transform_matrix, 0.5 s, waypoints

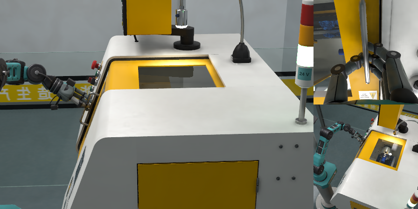R 356 473 1168, 83 -2 -56, 2 100 0, 0, tips 0 -5 119, 19 5 122, 0 1 121, -19 -2 120. Camera 529 -1418 1871, 5 94 -35, 100 -5 -1
matrix: -0.556 0.022 0.831 0.356 0.009 1.000 -0.021 0.473 -0.831 -0.004 -0.556 1.168; gripper: 0.000; thumb: 0.000 -0.005 0.119; index: 0.019 0.005 0.122; middle: 0.000 0.001 0.121; ring: -0.019 -0.002 0.120

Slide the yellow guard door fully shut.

matrix: -0.556 0.018 0.831 0.353 0.007 1.000 -0.017 0.475 -0.831 -0.004 -0.556 1.169; thumb: 0.000 -0.009 0.119; index: 0.019 0.006 0.122; middle: 0.000 0.005 0.122; ring: -0.019 0.000 0.120
